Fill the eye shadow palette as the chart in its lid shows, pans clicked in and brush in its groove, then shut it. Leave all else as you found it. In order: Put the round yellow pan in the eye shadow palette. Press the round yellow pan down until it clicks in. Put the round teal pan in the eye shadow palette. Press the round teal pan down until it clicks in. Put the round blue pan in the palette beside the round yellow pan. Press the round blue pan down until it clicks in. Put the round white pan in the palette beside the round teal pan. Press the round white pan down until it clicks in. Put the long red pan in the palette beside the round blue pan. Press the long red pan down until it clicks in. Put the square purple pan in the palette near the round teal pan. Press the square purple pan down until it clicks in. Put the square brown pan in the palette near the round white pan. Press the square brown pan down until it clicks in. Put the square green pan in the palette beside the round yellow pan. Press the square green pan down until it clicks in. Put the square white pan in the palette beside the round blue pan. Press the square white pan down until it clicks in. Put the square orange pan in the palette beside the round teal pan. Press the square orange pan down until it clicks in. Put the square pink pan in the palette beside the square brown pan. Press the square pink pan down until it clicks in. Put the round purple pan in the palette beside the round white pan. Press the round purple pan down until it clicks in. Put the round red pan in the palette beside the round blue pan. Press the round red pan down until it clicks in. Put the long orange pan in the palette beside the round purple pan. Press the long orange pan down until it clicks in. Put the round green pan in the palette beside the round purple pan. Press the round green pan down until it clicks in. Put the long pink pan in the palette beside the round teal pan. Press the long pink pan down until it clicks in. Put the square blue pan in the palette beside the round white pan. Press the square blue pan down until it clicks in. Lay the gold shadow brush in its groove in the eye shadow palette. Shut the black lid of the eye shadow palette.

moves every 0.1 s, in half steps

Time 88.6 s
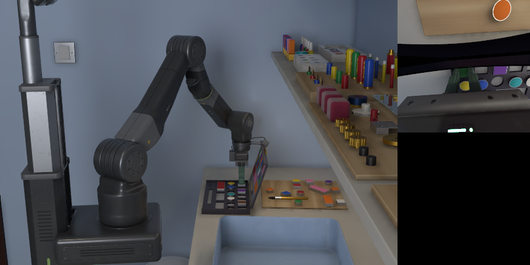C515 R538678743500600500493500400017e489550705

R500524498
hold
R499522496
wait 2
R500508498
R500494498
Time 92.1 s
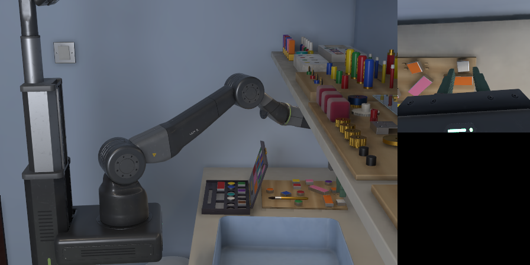C515 R618672693500600499498499400037e533578676

R498498498502500500500
hold
hold
R498498500
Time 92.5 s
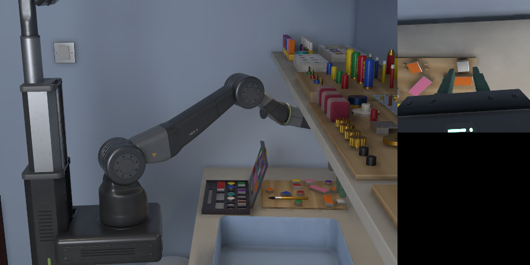C515 R618672692500600500498500400037e533578676

hold
R498498500
R498498500
hold
hold
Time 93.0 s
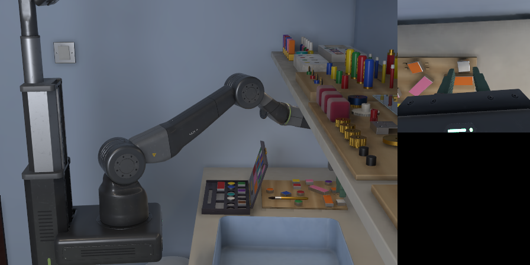C515 R618672693500600500498500400037e533578676

R498512500
R500526500
R500528500
R500520498
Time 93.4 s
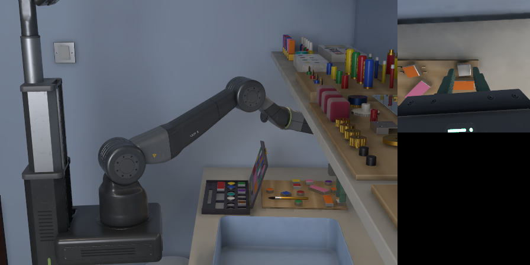C515 R618677693500600500498500400037e534581677

R498512498
R498506498
R498502498
hold
